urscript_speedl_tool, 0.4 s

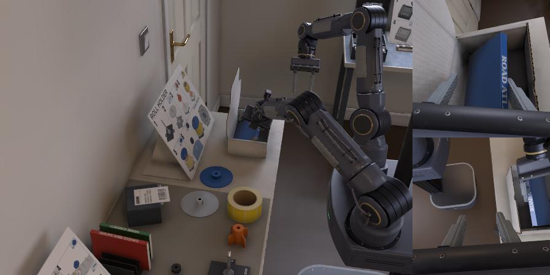R 374 923 1642, -11 85 -52, -98 0 21, 50. L 178 1057 1609, -16 72 68, 90 39 -20, 80. Base. Camera 1141, 0 57 82, 100 0 0

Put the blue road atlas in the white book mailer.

speedl(in_tool([0.000, 0.000, 0.000, 0.00, 0.00, 0.00]), a=5) # right
rq_move(140) # right
speedl(in_tool([-0.035, 0.051, 0.037, -0.48, -0.35, -0.33]), a=5) # left
rq_move(69) # left
set_base([0.000, 0.000, 0.000])
